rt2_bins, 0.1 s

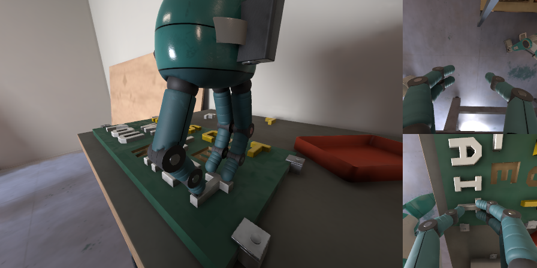R 300 65 42, 0 0 -100, 91 -41 0, 20, tips 0 -18 145, 12 19 146, -12 19 146. L 251 636 152, 0 0 -100, -43 -90 0, 56, tips 0 37 145, 12 -35 147, -12 -36 146. Base. Camera 183 31 130, 88 32 -34, 34 -94 0

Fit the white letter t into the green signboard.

0 128 128 128 128 128 128 236 128 130 127 128 126 128 128 127 128 128 128 128 128 128 128 142 128 128 128 128 128 128 128 128 128 128 128 128
